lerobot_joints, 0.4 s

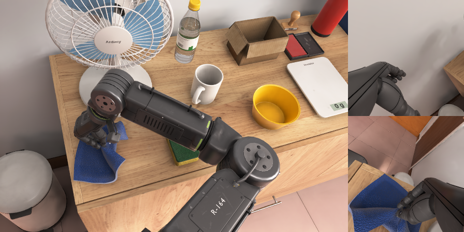R joints 62 66 -62 119 89 -78 -22, 422 -232 52, -9 -26 -96, 31 91 -28, 0, tips 14 30 105, 20 41 105, 3 40 105, -11 38 102, -23 40 92. L joints 141 4 -123 68 -63 68 -126, 579 -15 355, 0 0 -100, -100 0 0, 81, tips 13 10 103, 18 -89 104, 3 -90 105, -11 -90 102, -24 -88 86. Torso joints 613. Camera 64 -219 731, 47 -27 -84, -33 -94 12
{"right_j1.pos": 62.4, "right_j2.pos": 65.6, "right_j3.pos": -61.8, "right_j4.pos": 118.7, "right_j5.pos": 89.3, "right_j6.pos": -78.2, "right_j7.pos": -21.6, "right_grip.pos": 0, "right_thumb_x.pos": 14.1, "right_thumb_y.pos": 30.3, "right_thumb_z.pos": 105.0, "right_index_x.pos": 19.8, "right_index_y.pos": 41.1, "right_index_z.pos": 105.3, "right_middle_x.pos": 3.1, "right_middle_y.pos": 40.0, "right_middle_z.pos": 105.0, "right_ring_x.pos": -10.6, "right_ring_y.pos": 37.9, "right_ring_z.pos": 102.0, "right_little_x.pos": -22.7, "right_little_y.pos": 39.5, "right_little_z.pos": 91.9, "left_j1.pos": 141.4, "left_j2.pos": 3.8, "left_j3.pos": -123.1, "left_j4.pos": 67.9, "left_j5.pos": -62.8, "left_j6.pos": 67.5, "left_j7.pos": -125.6, "left_grip.pos": 100, "left_thumb_x.pos": 12.7, "left_thumb_y.pos": 10.3, "left_thumb_z.pos": 103.3, "left_index_x.pos": 17.7, "left_index_y.pos": -89.0, "left_index_z.pos": 104.3, "left_middle_x.pos": 3.3, "left_middle_y.pos": -89.5, "left_middle_z.pos": 105.3, "left_ring_x.pos": -10.5, "left_ring_y.pos": -90.1, "left_ring_z.pos": 102.1, "left_little_x.pos": -23.7, "left_little_y.pos": -87.9, "left_little_z.pos": 85.7, "t1.pos": 613.2}

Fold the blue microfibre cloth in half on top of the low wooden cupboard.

{"right_j1.pos": 71.4, "right_j2.pos": 56.2, "right_j3.pos": -75.9, "right_j4.pos": 115.7, "right_j5.pos": 82.9, "right_j6.pos": -78.9, "right_j7.pos": -12.9, "right_grip.pos": 0, "right_thumb_x.pos": 14.9, "right_thumb_y.pos": 49.9, "right_thumb_z.pos": 97.3, "right_index_x.pos": 16.7, "right_index_y.pos": 29.9, "right_index_z.pos": 100.4, "right_middle_x.pos": 4.1, "right_middle_y.pos": 36.0, "right_middle_z.pos": 102.5, "right_ring_x.pos": -10.6, "right_ring_y.pos": 37.9, "right_ring_z.pos": 102.0, "right_little_x.pos": -22.6, "right_little_y.pos": 39.5, "right_little_z.pos": 91.9, "left_j1.pos": 141.5, "left_j2.pos": 3.7, "left_j3.pos": -123.0, "left_j4.pos": 67.8, "left_j5.pos": -62.7, "left_j6.pos": 67.6, "left_j7.pos": -125.6, "left_grip.pos": 100, "left_thumb_x.pos": 12.7, "left_thumb_y.pos": 10.3, "left_thumb_z.pos": 103.3, "left_index_x.pos": 17.7, "left_index_y.pos": -89.0, "left_index_z.pos": 104.3, "left_middle_x.pos": 3.3, "left_middle_y.pos": -89.5, "left_middle_z.pos": 105.2, "left_ring_x.pos": -10.5, "left_ring_y.pos": -90.1, "left_ring_z.pos": 102.1, "left_little_x.pos": -23.7, "left_little_y.pos": -87.9, "left_little_z.pos": 85.7, "t1.pos": 612.6}
